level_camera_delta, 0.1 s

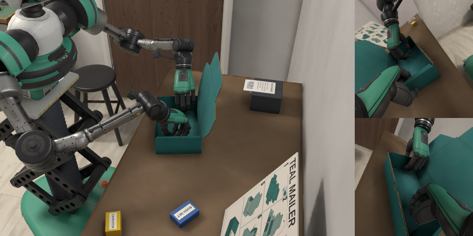R -35 833 944, -1 100 -1, 70 1 71, 5, tips 16 42 120, 21 60 123, 4 64 124, -12 66 122, -27 69 109. L -8 832 1110, -1 100 0, 0 0 100, 5, tips 15 -41 121, 19 -61 125, 4 -61 125, -13 -62 120, -27 -62 109. Base. Camera 861, -1 63 78, 100 2 0

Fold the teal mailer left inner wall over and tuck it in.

R498455501501503501495t501513495i500490497m500494499r500499500l500500500 L500501499500500500495t503478489i500517493m501509495r500501501l500500500
